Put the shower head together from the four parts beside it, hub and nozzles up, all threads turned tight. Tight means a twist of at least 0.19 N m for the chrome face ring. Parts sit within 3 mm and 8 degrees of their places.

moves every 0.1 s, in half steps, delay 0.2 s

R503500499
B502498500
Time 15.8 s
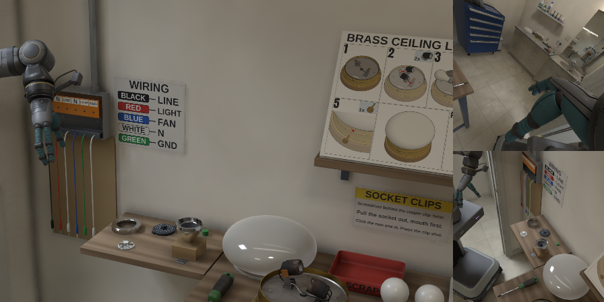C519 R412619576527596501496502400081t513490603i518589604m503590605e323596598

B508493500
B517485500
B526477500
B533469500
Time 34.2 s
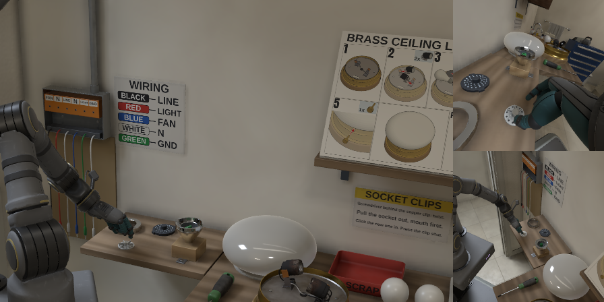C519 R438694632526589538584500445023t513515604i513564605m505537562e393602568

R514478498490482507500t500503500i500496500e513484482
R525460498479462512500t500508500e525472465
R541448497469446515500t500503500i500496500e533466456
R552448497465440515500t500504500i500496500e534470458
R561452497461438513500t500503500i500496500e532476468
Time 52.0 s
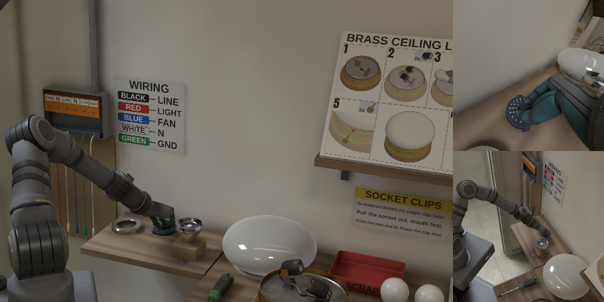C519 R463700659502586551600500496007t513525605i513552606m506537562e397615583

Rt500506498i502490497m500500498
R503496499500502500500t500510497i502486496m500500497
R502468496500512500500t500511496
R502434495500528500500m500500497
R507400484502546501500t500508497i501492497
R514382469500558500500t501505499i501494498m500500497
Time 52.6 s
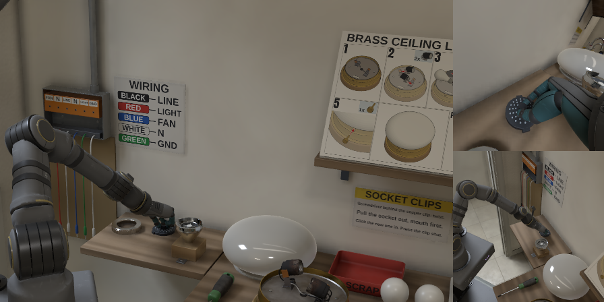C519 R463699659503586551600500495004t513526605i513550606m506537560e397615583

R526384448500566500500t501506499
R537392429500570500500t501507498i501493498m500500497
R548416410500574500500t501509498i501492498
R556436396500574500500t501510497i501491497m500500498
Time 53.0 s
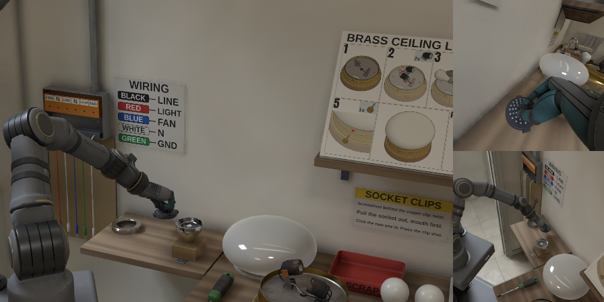C519 R465684656516586549595500470005t513526605i513550606m506537557e398608578

R562464388500574500500t501511497i502489496m500500498
R565484387500572500500t501512497i502488496
R556506400500562500500m500501498
R545518421498550499500i502489496
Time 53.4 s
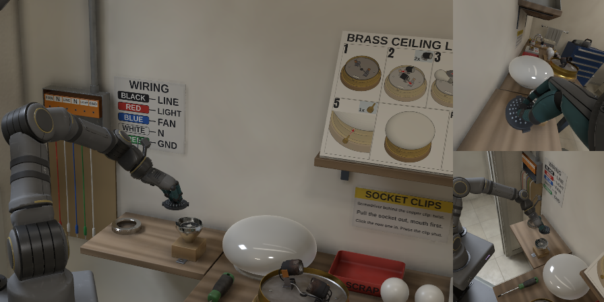C519 R473673641533586540578500437005t513526604i513550606m506537555e399605574

R528518449t501510497i502490497
Rt501506498i501493498
R508504488500506500500t501505498i501495498m500499501
Rm500499502
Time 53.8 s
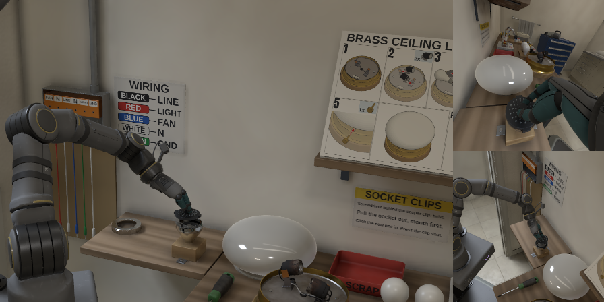C519 R481674628543586529556500417005t513526605i513550606m506538553e401606576

Rm500499503
hold
R501500498
R501504498505502494500
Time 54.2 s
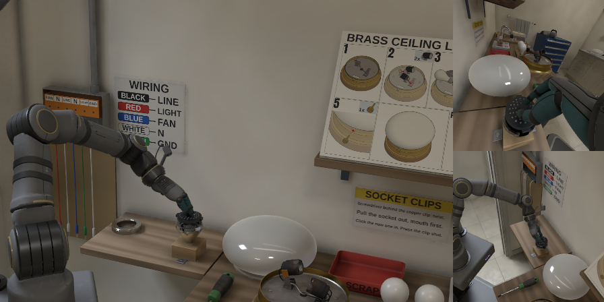C519 R482675627544586528554500416005t513526604i514550605m506537555e401607576

R499508497509504484500
R499512497510504483500e484506501
R497514497508504486500e490504502
R497514497
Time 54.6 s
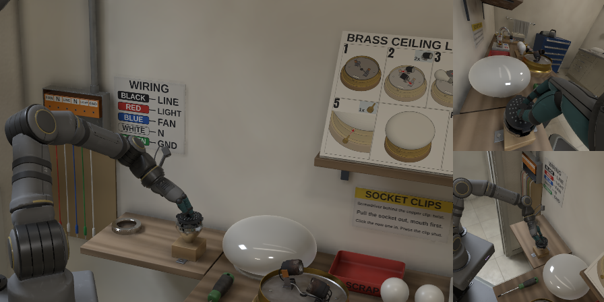C519 R482675627547583530553500415005t513526604i514550605m506537556e400607577

R498512495
R498512495499500502500
R499510497498500505500
R503508499494500513500
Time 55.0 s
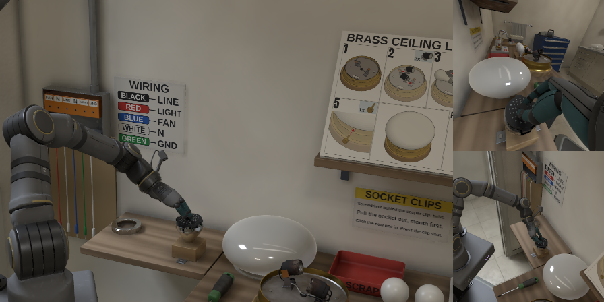C519 R481677626551580531552500415005t513526604i514550605m506537556e399608577

R505508502490500517500
R506504501491500516500
hold
R503500499
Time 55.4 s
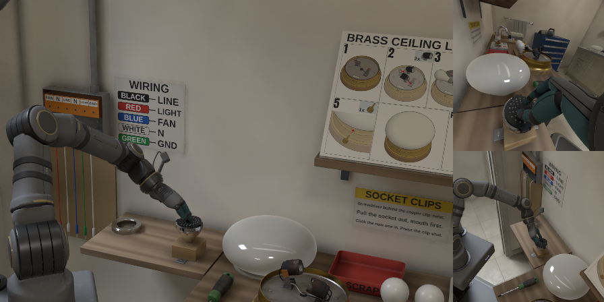C519 R481679626547584528552500415005t514526604i514550605m506537556e400608577

hold
hold
R501500498500498500500t500504499i500495499
Rt500501500i500498500
R501500498t500499500i500501500
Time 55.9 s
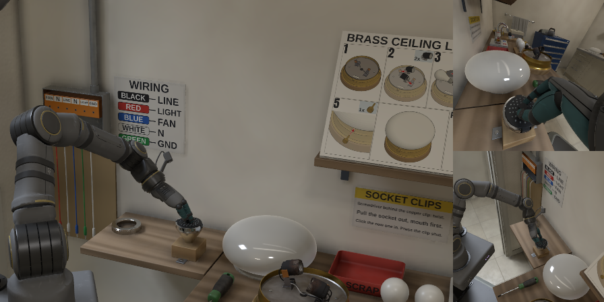C519 R481679626544586527552500415005t514526604i514550605m506537556e402608578

Rt500499500i500501500
R503498499t500498500i500502500
R503492499t500497500i500502500
R503472499t500495500i500506500m500500501
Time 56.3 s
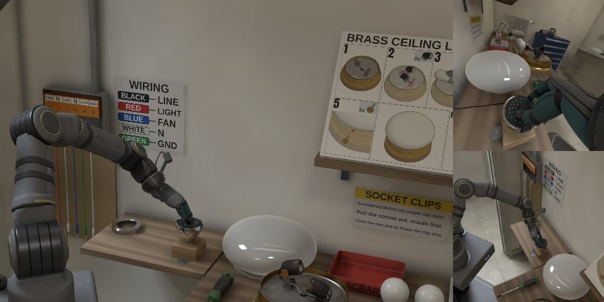C519 R481679626544586527553500415007t514525604i513552606m506537556e402608578

R501452498t500497500m500499503
R501452498500502500500t499498500
Rm499500505
Ri499501499
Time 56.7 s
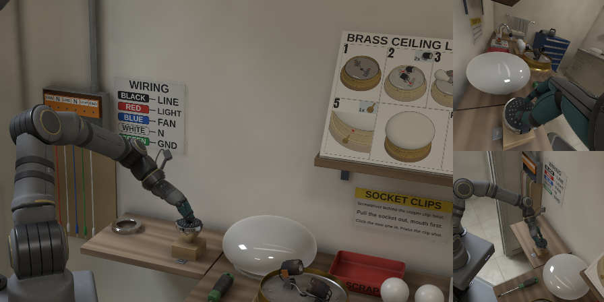C519 R481677626544586527553500415013t513521604i513557606m506537557e402607577

Rt500499500
hold
Rm500500501
hold
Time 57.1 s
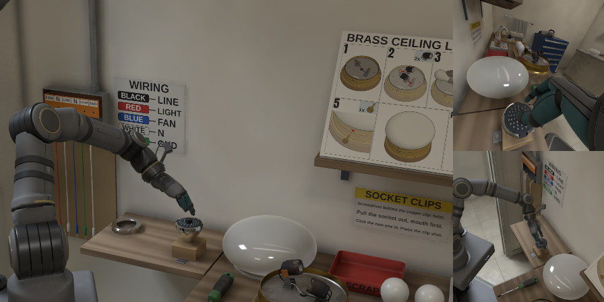C519 R481673626544586527552500415015t513520604i513559605m505536562e402606576

Rt500494501i500508500m500501504
Rt500478501i500523499m499510521
Rt499462494i502541491m498539534
Rt500458486i502542485m498566526
Rt500469485i503528487m499565508
Rt499483489i504514491
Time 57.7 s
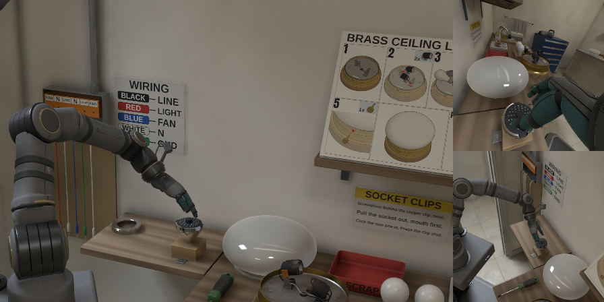C519 R481673626544586527552500415050t513501605i513581604m504545583e402606576

Rt500493494
hold
R500498500502496501500t501501501i501497503m501497503
R490488507502476501500t501509506i500491507m501491507
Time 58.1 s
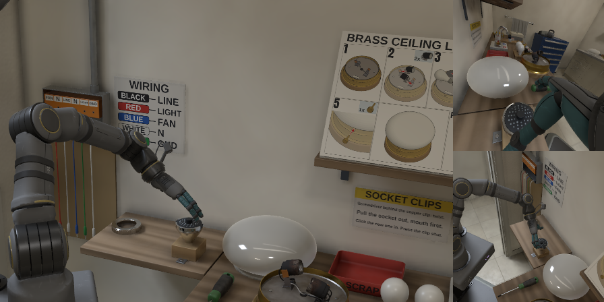C519 R481673626544586526552500415081t512470591i517609590m503609592e402606576

R480478515500452500500t500512508i500488509m500488509
R465480524500432500500t500510507i500487508m500488508
R457488531500422500500i500495503m500495503
R450502537500420500500t500503502i500495503m500496503
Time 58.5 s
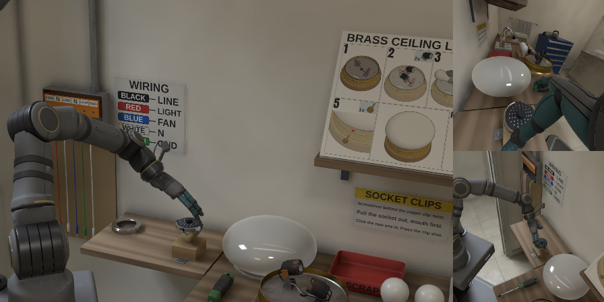C519 R480672628542586531559500420081t513476595i518602596m504603598e402603573

R449510540500418500500t500503502i500498502
R447516540500418500500t500498499i500498501m500497501
R446520541501418503500t500495497m500499500
R446524541501418503500t500501500i500499500
